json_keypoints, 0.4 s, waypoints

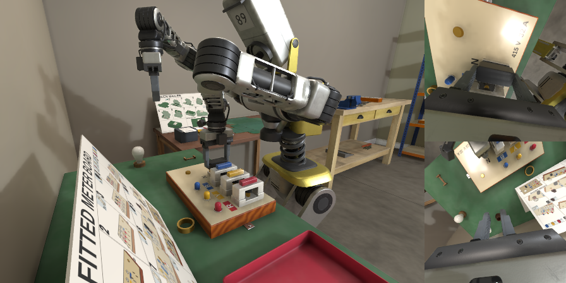R 449 1 1131, 0 -1 -100, 6 100 -1, 23. L 255 -6 888, 0 1 -100, -97 -23 0, 74. Base. Camera 462 669 1183, -26 -92 -29, -96 28 -2
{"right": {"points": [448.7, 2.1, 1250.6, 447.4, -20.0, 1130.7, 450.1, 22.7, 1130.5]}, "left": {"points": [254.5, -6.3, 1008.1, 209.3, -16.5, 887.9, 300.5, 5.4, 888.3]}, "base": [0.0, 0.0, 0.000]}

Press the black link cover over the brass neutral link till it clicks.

{"right": {"points": [448.7, 2.3, 1250.4, 447.4, -19.8, 1130.5, 450.0, 22.9, 1130.3]}, "left": {"points": [255.0, -7.7, 994.6, 214.7, -16.7, 874.4, 296.2, 2.8, 874.8]}, "base": [-0.2, -0.1, 0.000]}
